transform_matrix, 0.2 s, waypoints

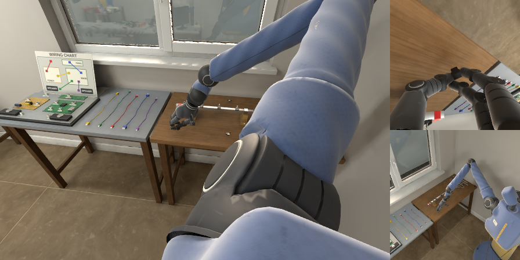R 514 -720 49, 49 -10 -87, 63 73 27, 0, tips 0 -14 175, 15 19 178, -15 -4 172. Base. Head -63 40. Camera 90 -84 653, 35 -68 -64, -89 -45 0
matrix: -0.607 0.629 0.486 0.514 0.677 0.729 -0.098 -0.720 -0.416 0.270 -0.868 0.049; gripper: 0.000; thumb: 0.000 -0.014 0.175; index: 0.015 0.019 0.178; middle: -0.015 -0.004 0.172
base: 0.000 0.000 0.000
head: -1.099 0.694

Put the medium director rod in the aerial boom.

matrix: -0.686 0.523 0.505 0.527 0.607 0.795 0.001 -0.715 -0.401 0.307 -0.863 0.044; thumb: 0.000 0.007 0.164; index: 0.015 -0.009 0.166; middle: -0.015 -0.011 0.169
